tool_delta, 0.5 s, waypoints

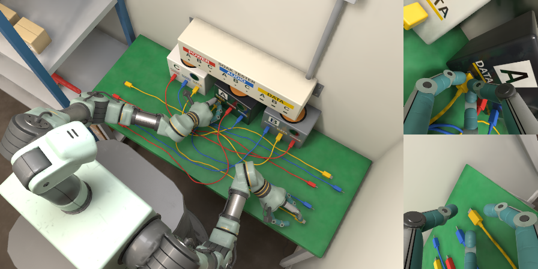R 261 1327 240, 68 58 -45, -48 82 31, 44, tips 0 -30 147, 26 15 147, -26 15 146. L 12 1316 657, 57 53 63, 34 -85 40, 5, tips 0 2 144, 17 -6 146, -9 -5 147. Base. Camera 1372, -3 93 38, 100 3 0

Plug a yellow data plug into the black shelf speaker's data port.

R499500500500500500501t500500500i501500500m500500500 L501499499498500500514t500510500i506495500m493496499 B500500500
